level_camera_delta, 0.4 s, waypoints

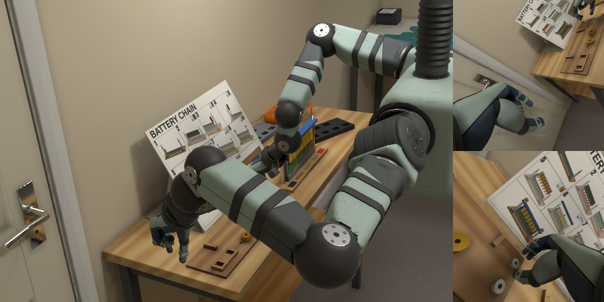R 23 777 1331, 0 100 2, -87 -1 49, 30, tips 13 18 105, 20 60 106, 5 60 105, -8 34 56. L -140 629 880, 0 100 0, 64 -1 -77, 16, tips 13 -19 105, 13 -60 105, 5 -36 62, -9 -34 55. Base. Camera 1623, -3 43 90, 100 7 0

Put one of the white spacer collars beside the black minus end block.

R496524501501500500501t500500500i500500500m500500500r500500500 L500500500500500500501t500500500i500501500m500500500r500500499 B500500500
